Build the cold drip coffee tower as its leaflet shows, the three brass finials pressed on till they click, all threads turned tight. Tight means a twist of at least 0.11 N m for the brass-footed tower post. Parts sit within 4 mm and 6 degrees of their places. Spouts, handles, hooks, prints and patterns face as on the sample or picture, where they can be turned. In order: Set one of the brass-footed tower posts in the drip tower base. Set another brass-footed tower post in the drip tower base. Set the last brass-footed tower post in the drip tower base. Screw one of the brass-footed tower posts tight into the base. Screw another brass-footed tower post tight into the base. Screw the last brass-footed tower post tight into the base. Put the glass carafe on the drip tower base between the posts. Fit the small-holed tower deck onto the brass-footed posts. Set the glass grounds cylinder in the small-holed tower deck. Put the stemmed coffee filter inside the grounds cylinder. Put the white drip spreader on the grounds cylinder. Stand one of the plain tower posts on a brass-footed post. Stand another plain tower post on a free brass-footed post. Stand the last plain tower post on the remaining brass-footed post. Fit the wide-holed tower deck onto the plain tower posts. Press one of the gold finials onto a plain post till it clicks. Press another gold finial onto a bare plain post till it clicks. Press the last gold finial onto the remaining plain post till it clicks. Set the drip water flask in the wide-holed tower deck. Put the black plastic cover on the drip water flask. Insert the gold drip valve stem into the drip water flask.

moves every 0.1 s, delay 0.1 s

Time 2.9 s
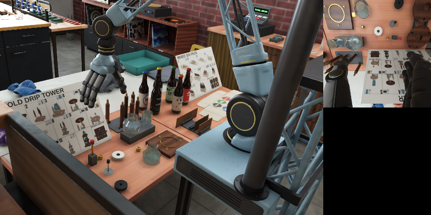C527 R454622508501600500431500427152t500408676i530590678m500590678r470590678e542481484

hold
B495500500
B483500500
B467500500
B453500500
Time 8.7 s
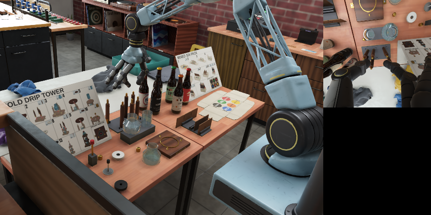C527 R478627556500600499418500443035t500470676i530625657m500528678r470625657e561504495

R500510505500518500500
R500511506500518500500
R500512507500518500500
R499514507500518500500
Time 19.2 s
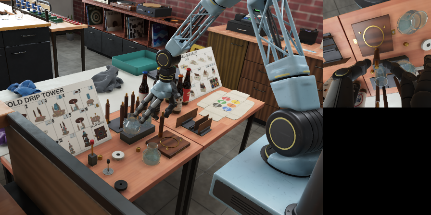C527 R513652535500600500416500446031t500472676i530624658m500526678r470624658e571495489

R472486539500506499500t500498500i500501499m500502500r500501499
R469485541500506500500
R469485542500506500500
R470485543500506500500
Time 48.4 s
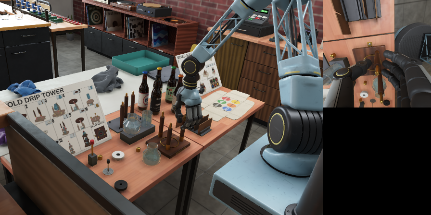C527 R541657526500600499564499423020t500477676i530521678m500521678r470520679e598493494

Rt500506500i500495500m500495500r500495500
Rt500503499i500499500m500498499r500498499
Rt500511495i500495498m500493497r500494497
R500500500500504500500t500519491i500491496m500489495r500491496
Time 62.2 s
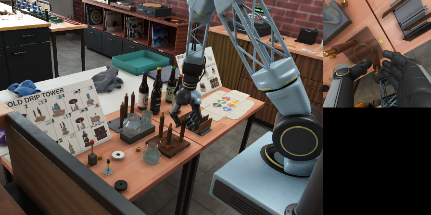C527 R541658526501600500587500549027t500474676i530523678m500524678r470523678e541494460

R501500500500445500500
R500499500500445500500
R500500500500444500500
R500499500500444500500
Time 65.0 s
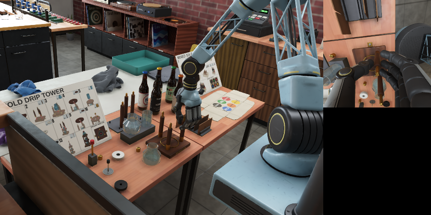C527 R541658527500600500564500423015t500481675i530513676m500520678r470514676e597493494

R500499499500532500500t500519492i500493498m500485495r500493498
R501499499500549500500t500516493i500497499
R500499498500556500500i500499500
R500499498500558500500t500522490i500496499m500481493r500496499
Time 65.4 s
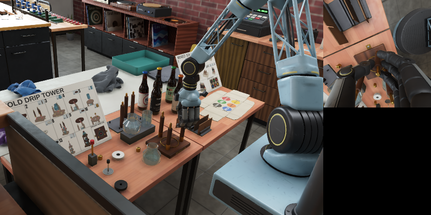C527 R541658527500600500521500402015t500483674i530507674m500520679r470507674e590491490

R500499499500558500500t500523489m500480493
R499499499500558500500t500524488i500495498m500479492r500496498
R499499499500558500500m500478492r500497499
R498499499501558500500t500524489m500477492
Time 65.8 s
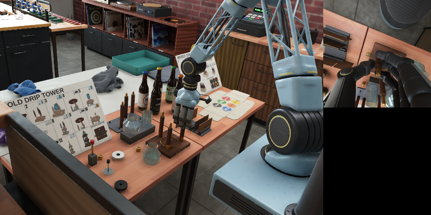C527 R542658527500600499444499417014t500484674i530503673m500521679r470503673e582489485

R498499499501558500500i500499500
R498499500501558500500r500499500
R497499500500558500500e473499485
R497499501500547500500
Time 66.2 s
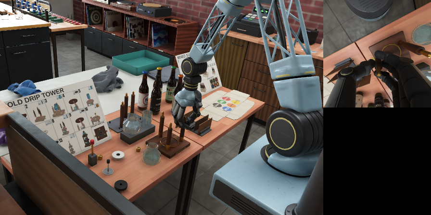C527 R542658526500600500401500485014t500484675i530502672m500521679r470502673e573488479

R497499502501526500500t500522489
hold
Rt500521490i500501501m500478492r500501501
hold
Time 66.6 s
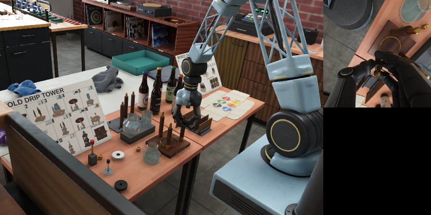C527 R542658526500600500401500517014t500484675i530502673m500521679r470502673e570488477

R497499502500511500500t500520490r500502500
R497500502500533500500
R497500502500550500500t500519491i500501500m500479492r500501500
R497499503500558500500
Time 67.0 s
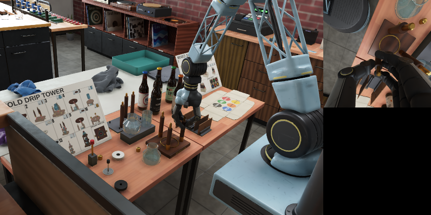C527 R542658526500600500410500545014t500484675i530502673m500521679r470503673e566488474

R498500503500559500500t500520490m500478492
R498500503500559499500t500521490r500499500
R499500504501549499500
R499500504501527500500
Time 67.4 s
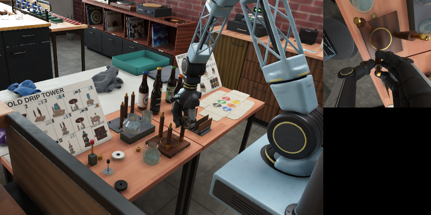C527 R541658525501600499477501597014t500483675i530503673m500521679r470503673e557489469

R500499504501509500500
hold
hold
R501500504500524500500
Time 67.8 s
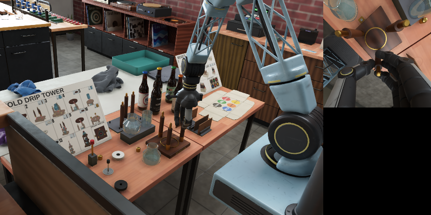C527 R541658525501600500485500599014t500483675i530503673m500521679r470503673e556489468

R501500504500547500500
R500500503500557500500
R501500503500557500500
R502500503500556500500e473509486
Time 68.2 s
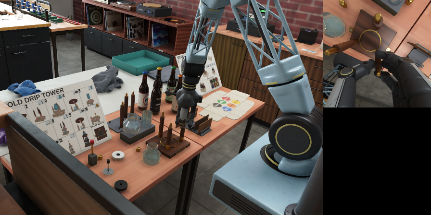C527 R541658526501600499544500590014t500484675i530503673m500521679r470503673e547491464

R502500503501555500500
R502500502501539500500
R503500502500518500500t500520491r500501500
hold
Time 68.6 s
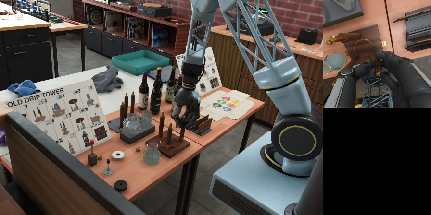C527 R540658526501600500589500546014t500483675i530503673m500521679r470503673e540494459

hold
R503500501500521500500
R503500501500543500500
R503500501500553500500
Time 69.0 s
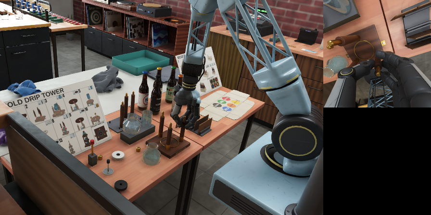C527 R540658526501600499598500520014t500483675i530503673m500520679r470503673e537496457

R503500500500554500500
R503500500500553500500
R502500499500552500500e473517485
R502500499500544500500
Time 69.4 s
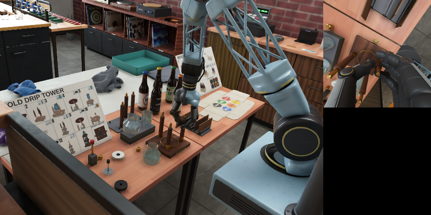C527 R541658527500600499585499448014t500483675i530503673m500520679r470503673e527502452

R502500499500526500500
hold
hold
R501500498500513500500
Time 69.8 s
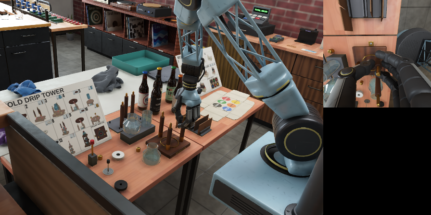C527 R541658527500600499572499430014t500483675i530503673m500520679r470503673e523504450

R501500498500526500500
R501500498500533500500
R501500498500532500500
R500500498500521500500
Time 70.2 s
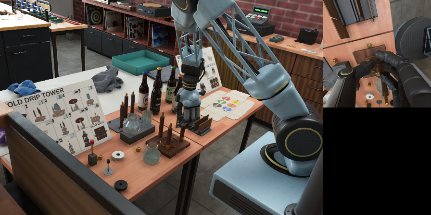C527 R541658527500600499539499408014t500483675i530503673m500520679r470503673e519508447

hold
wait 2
R500499498t500510496m500489496
Rt500501500m500499500
Rt500499500i500501500m500501500r500501500
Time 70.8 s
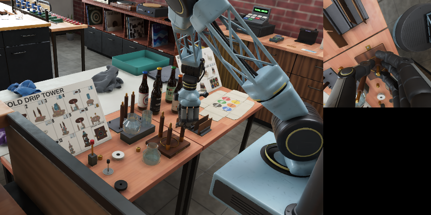C527 R541658527500600499533499405016t500482676i530503673m500521679r470503673e518509447

R500500498500497500500
R500500499500481500500t500500499i500502500m500501500r500502500
R500500499500463500500t500500499i500502500m500501500r500502500
R500499499500452500500t500497499i500506501m500505500r500506501e521484510
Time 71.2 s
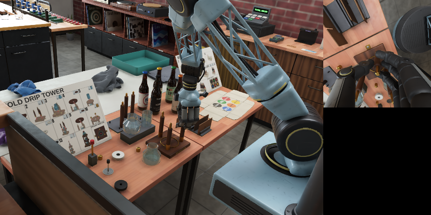C527 R541658526501600499549499413019t500480676i530504673m500522679r470505673e521506448

R500499500500450500500t500493500i500514503m500505499r500513503
R500500500500450500500t500493500i500515504m500502499r500514504
R501500500500449500500t500495500i500512503m500499499r500512503
R501499500500448500500t500499500i500507502r500507502
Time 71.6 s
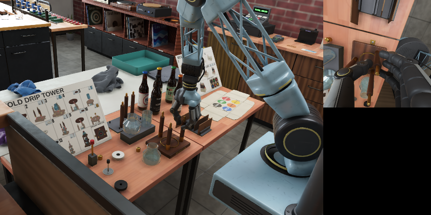C527 R541658526501600499594499466029t500474676i530518677m500526678r470517676e531499454

R499499500500448500500t500501500i500504501r500504501
R500499500500448500500m500499500
R500500500500447500500r500502501e523489513
R500499500500447500500
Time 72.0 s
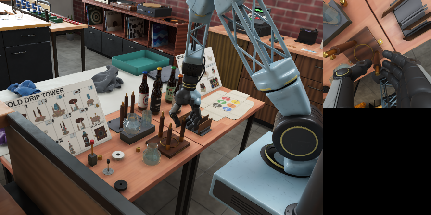C527 R541658526501600500588499548027t500474675i530523678m500524678r470523678e541494459

R500500500500446500500
R500500500499446500500
R501500500499446500500
R500499500500446500500
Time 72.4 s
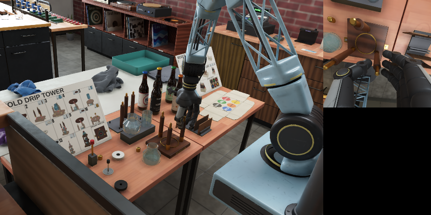C527 R541658526501600500538500593027t500474675i530523678m500524678r470523678e550491465

R500499500500446500500
R501500500500446500500
R500500501500445500500
R500500500499445500500
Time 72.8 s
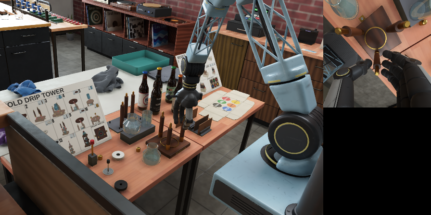C527 R541658526501600501452500588027t500474675i530523678m500524678r470524678e560488471

R500500500499446500500e520498511
R500500500500446500500
R501500500500446500500
R501499500500446500500
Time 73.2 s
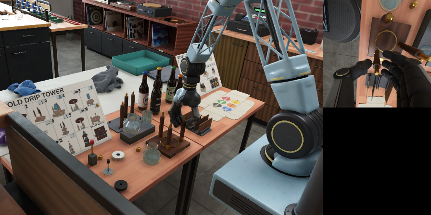C527 R541658526501600500407500538027t500474675i530523678m500524678r470524678e568488475

R500500500500446500500
R500500500500446500500
R500500500499446500500
R500500500499446500500
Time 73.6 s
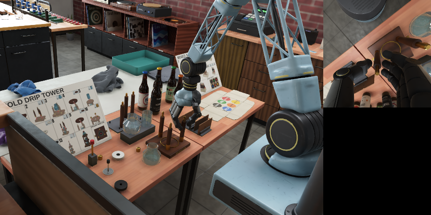C527 R541658526500600500408500462027t500474675i530523678m500524678r470524678e577488481

R500500500500446500500
R500500500500446500500
R500500500500446500500
R501500500500446500500e520504512
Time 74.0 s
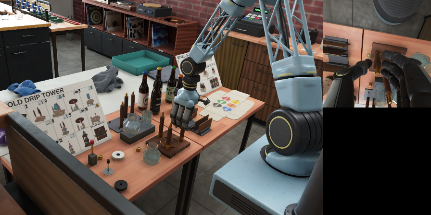C527 R541658526500600500470500404027t500474675i530523678m500524678r470524678e586489487

R501500499500446500500
R500500500500446500500t500502500i500497500m500497500r500496500
R500501500500446500500t500504500i500496500m500495500r500494500
R500500500500456500500i500495500m500495500
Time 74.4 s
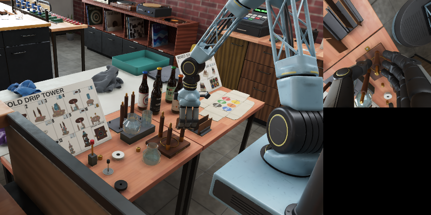C527 R541658526500600500546500411023t500475675i530521678m500522678r470521678e594492492

R500500500500476500500t500504500i500495500m500495500r500496500
Rt500504501m500496500
Rt500501500i500501500m500499499
Rt500508497i500497499m500494498r500495498
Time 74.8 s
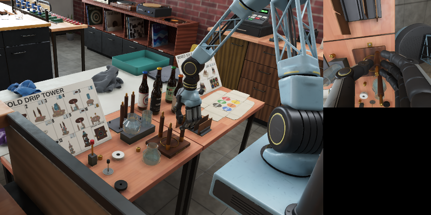C527 R541658526501600500564500423018t500479676i530517678m500520679r470517678e597493494

R500500500500510500500t500517492i500491497m500488496r500490496
R500500500500530500500t500526487i500486495m500483494r500485494
R500500499500547500500i500489495m500483493r500489495
R500499499500555501500t500524488i500492497m500480493r500492497
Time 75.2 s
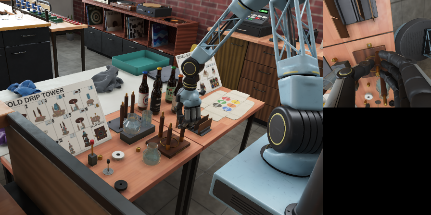C527 R541658527501600500541500409014t500483674i530507674m500520678r470506674e593491491

R500499498500557501500t500523489m500479492
R500499498500557500500m500478492r500498500e473493484
R499499498500551500500t500523489
R499499499500531500500i500499500r500499500
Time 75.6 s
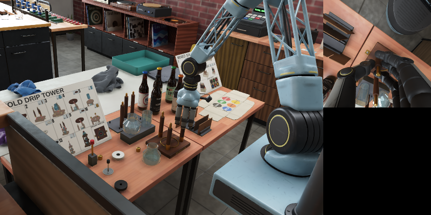C527 R541658527500600499464499407014t500484674i530502672m500520678r470500672e584489486

R499499499501512500500m500477492
R499499498
hold
R499499498500507500500
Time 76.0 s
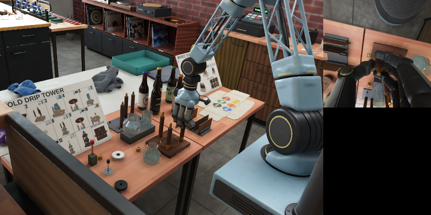C527 R541658527500600500448500415014t500484674i530501672m500521679r470500672e582489485

R499499498500528500500
R499499498500541500500t500521489
R500499497500530500500t500521490i500501500
R500499496500512500500m500477491r500501500
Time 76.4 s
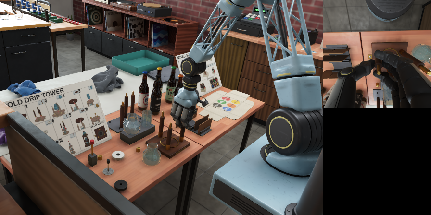C527 R541658527500600500421500439013t500484674i530501672m500520679r470500672e578488483

Rt500520491r500501501
R500499496500501499500i500501501
hold
Rt500519491m500478492
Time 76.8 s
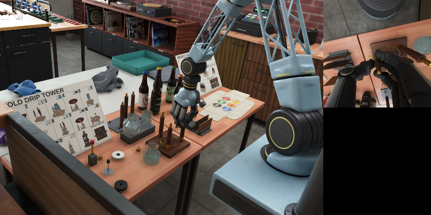C527 R541658528500600500418500443013t500484674i530502673m500520679r470501673e578488482

Rt500513494m500485495
R500498495t500503499m500496499
Rt500499500m500501500
Ri500501500r500501500
Rt500501499m500501500r500502500
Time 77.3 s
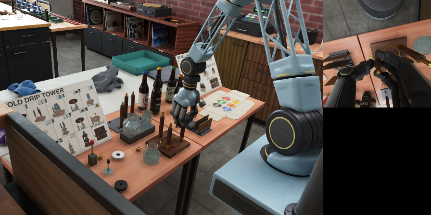C527 R541658527500600500418500443017t500481675i530503673m500521680r470501673e578488482

Rt500501499i500502500m500501500
Rt500498499i500504500m500504500r500504500
Rt500493499i500514502m500506499r500514502
Rt500490500i500517504r500519504
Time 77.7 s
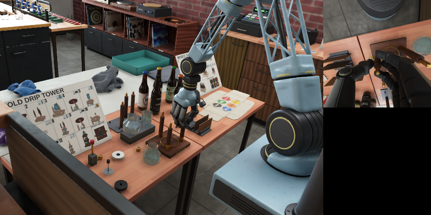C527 R541657526500600500418500443023t500478675i530508674m500525679r470506673e578488482

Rt500491501i500516504m500502499r500517504
Rt500496501i500510503m500500499r500511503
R500497500t500500501m500499500r500506502
R500489500i500503501m500499500
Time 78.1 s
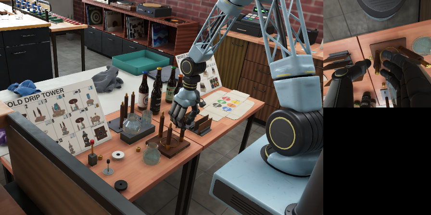C527 R541657526500600500418500443033t500471676i530523678m500526678r470523677e578488481

R500479500i500502500
R500469500r500501500
R498465497r500501500
R492467491
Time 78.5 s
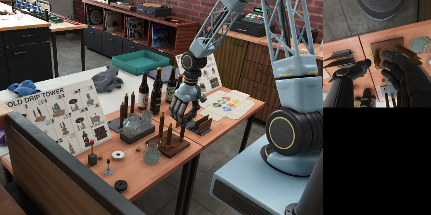C527 R541648526500600500418500443031t500472676i530525678m500526678r470525678e582482473

R484474483t500498500i500503500m500502500r500503500
R475480473t500496500i500504500m500504500r500505500
R471485468r500504500
R471491468
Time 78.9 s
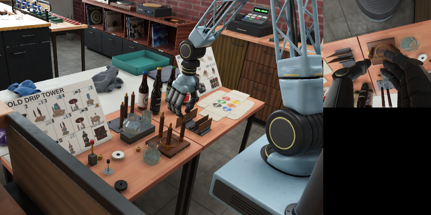C527 R534637518500600500418500443035t500470676i530528678m500528678r470528678e582477463

R475498473i500501500
R483507481
R490510489499494501500
R496507495499477501500
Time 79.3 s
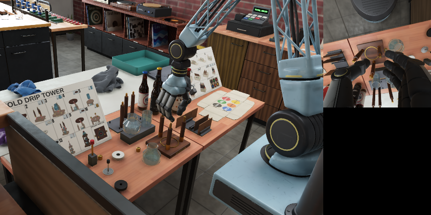C527 R525638507501600500418501443038t500468676i530529678m500530678r470530678e579477461

R499502499500460500500
R500500500500452500500
R500500500500450500500
R500500501500449500500
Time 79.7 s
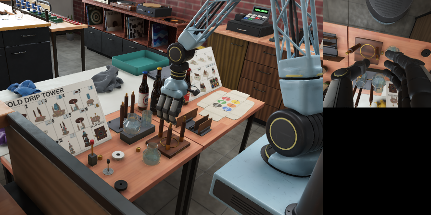C527 R524639507500600500461500408038t500468676i530529678m500530678r470530678e583478465

R500500500500453500500
R500500500500471500500
hold
hold
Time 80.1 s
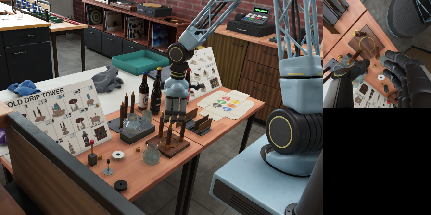C527 R525639507500600500513500401038t500468676i530529678m500530678r470530678e586479469

hold
R500507500
R500515500
R500522500
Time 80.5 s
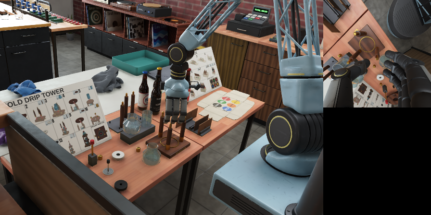C527 R525641507500600500513500401038t500468676i530529678m500530678r470530678e584480470

R500525501
R500527500
R500527500t500502500i500498500m500498500r500498500
R500523500500500500500t500506500i500495500m500494500r500495500
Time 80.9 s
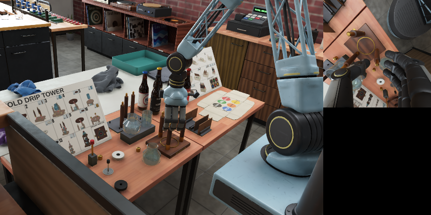C527 R524653507500600500513499401038t500468676i530529678m500530678r470529678e579485478

R500518500t500509500i500492500m500491500r500491500
R500510500t500511500i500490500m500489500r500489500
R500504500t500505500i500495500m500494500r500495500
Rt500505500i500495500m500495500r500495500
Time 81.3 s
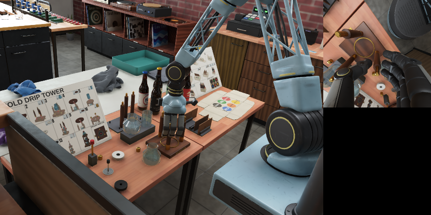C527 R524657507500600499513499401020t500477676i530521678m500520678r470520678e576488481

Rt500503499i500499500m500498499r500499500
Rt500512495i500494498m500493497r500494498
R500500500500504500500t500521490i500490496m500488495r500490496
R500500500500522500500t500522490i500490496m500487495r500489496
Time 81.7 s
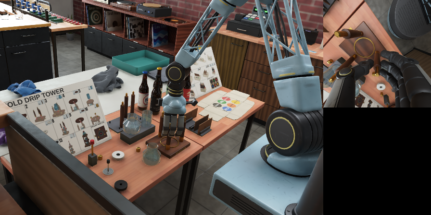C527 R524658507500600500508500400014t500482675i530512675m500520678r470512676e575488481

R500499499500542500500i500493497m500485495r500492497
R500499498500553500500t500518492i500497499e481495481
R500499498500556500500t500516493i500499500r500499500
R499499498500556500500t500515494i500501501m500485496r500501501
